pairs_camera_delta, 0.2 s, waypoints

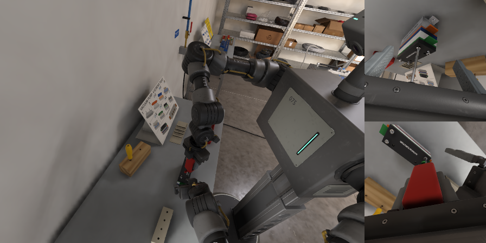R 43 180 715, -11 72 69, 58 61 -54, 42. L 26 292 742, -20 17 97, -98 4 -20, 110. Base. Camera 862, 11 -72 -68

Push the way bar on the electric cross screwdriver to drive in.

R: position x=-2 y=+6 z=+6 rotation rx=-0.3 ry=+0.0 rz=-0.1 grip=-10 | L: position x=-2 y=+0 z=+0 rotation rx=+0.0 ry=+0.1 rz=-0.1 | base forward=+0 left=+0 turn_left=+0.0
